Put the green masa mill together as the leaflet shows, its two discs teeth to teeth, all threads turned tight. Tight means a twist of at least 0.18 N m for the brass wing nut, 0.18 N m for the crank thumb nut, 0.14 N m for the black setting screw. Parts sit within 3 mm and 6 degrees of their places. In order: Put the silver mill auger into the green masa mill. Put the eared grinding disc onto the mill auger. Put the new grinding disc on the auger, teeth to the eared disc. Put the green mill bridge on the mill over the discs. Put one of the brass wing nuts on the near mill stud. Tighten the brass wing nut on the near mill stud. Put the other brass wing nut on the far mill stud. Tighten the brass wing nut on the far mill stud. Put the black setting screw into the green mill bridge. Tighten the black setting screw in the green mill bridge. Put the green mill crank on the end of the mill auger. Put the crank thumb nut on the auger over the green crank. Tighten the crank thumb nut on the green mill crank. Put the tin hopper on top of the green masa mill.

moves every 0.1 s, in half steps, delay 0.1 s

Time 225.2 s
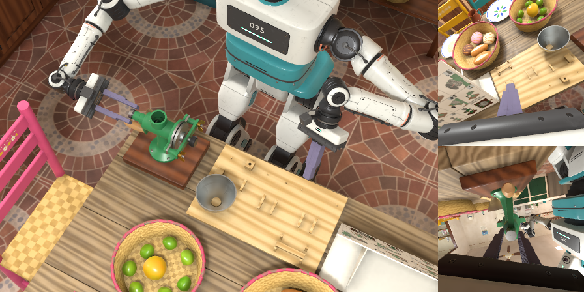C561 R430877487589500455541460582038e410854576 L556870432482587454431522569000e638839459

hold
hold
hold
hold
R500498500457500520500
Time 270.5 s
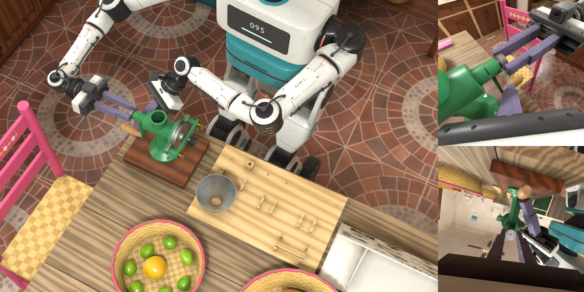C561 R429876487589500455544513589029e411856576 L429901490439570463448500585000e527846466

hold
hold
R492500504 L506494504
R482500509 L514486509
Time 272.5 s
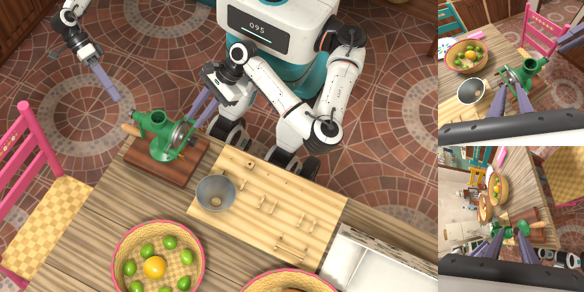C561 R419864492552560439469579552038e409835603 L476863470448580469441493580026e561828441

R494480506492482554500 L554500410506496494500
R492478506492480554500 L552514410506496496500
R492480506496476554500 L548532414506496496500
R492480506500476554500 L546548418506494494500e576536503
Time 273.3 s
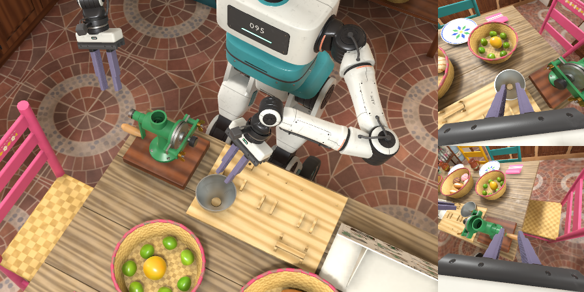C561 R415854495510583446407528525038e408830601 L498877433456586475436490576026e598838439

R494484504506480534500 L528542445
R496490502505488522500 L520526465502498498500
R498496504504494510500 L509512484
hold
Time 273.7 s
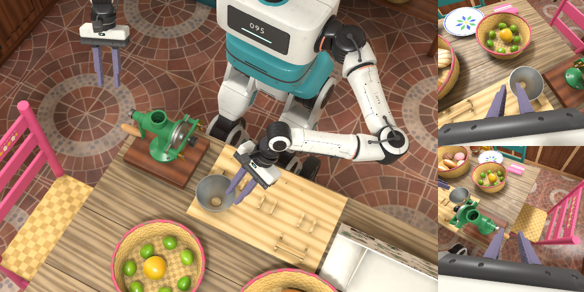C561 R414851496497586450401505513038e407829596 L504885422458588477434488574026e606841441

R500500500500500500500
L500500500
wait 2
L496508498
L494518496
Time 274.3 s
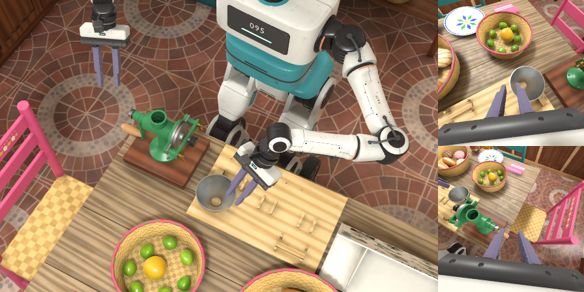C561 R414851496497587450401504513038e407829595 L504885422458588476434488574026e606841441

L490532492
L486538489498498500500
L486534491
L486528493500500500500
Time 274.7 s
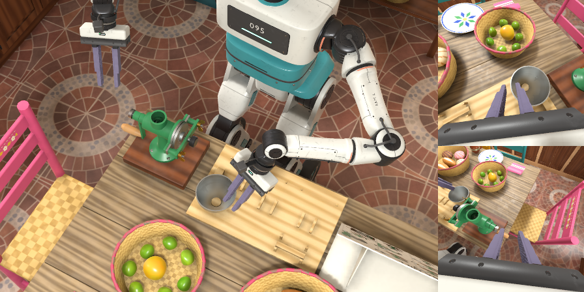C561 R414851496497587450401504513038e407829595 L502892420459588476433489574026e604843441

L490520496
L494512496
L498504498
hold
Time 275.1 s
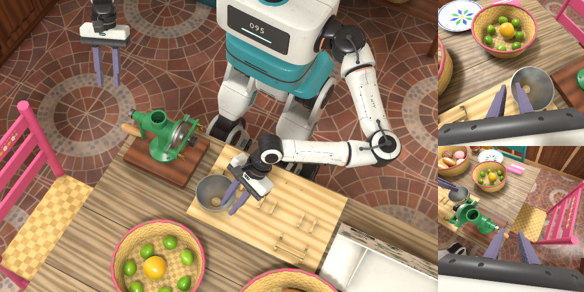C561 R414851496497587450401504513038e407829595 L500896419459588476433489574026e602845441

L500500500500500500474
hold
hold
hold
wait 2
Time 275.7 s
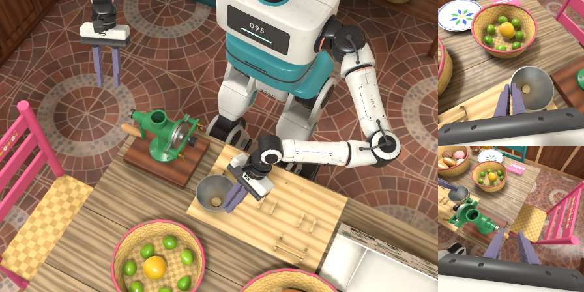C561 R414851496497587450401504513038e407829595 L500896419459588476433489574005e602846441

hold
hold
L500490500
L500476500
L498454504
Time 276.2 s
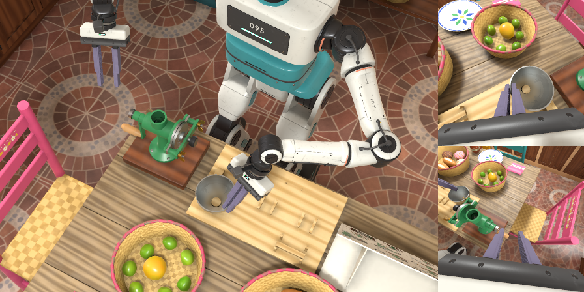C561 R414851496497587450401504513038e407829595 L500896419459588476433489574005e602845441

L496436510500502500500
L487418519500504500500
L483408529500506500500
L478404537500508500500e468452489
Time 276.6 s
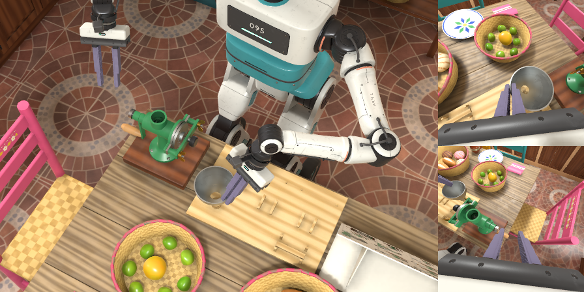C561 R414851496497587450401504513038e407829595 L499882421459588476434489575005e599840439

Re500496502 L472404541500508500500e460452490
L462410544500508500500e448458492
L452418550502508502500
R500502500 L446424554502510502500
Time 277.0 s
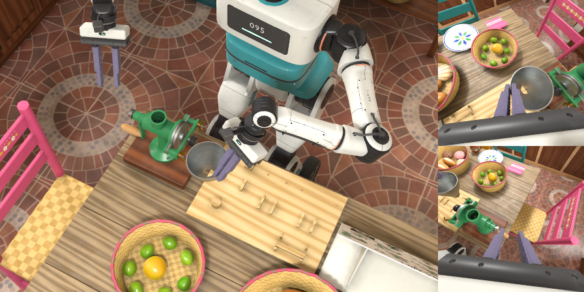C561 R414851496497587450401504513038e407829595 L492862430458588479439490579005e590830437

L439424555500510500500
L437428557500508500500
L437432559500508502500
L433450561500510504500
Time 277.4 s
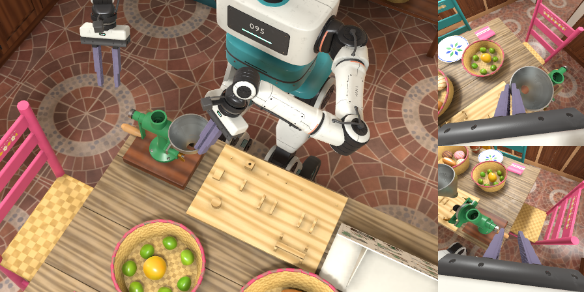C561 R414851496497587450401504513038e407829595 L479846442457588482445490583005e573820438

L429472563500510502500
L423494565500510502500
L425508563500510502500
L442512547500508502500
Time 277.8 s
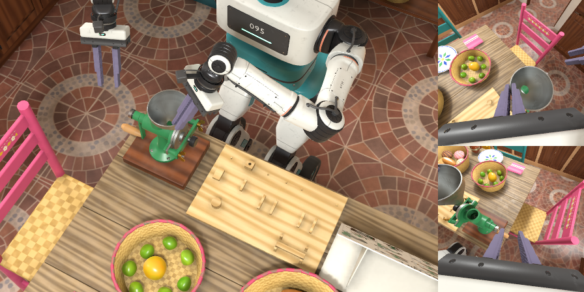C561 R414851496497587450401504513038e407829595 L464839456455588485451490587005e557814444

L463506530
L483502515
hold
hold
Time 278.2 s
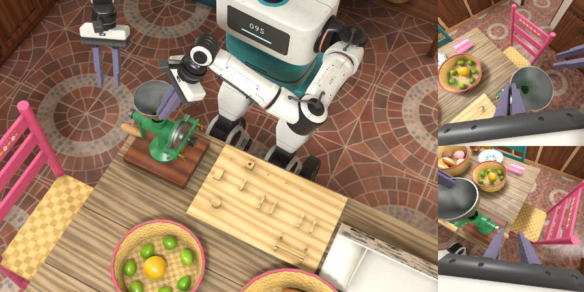C561 R414851496497587450401504513038e407829595 L455841464454588486454490588005e549814447

hold
hold
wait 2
L502506502502502502500
L502512506502502504500
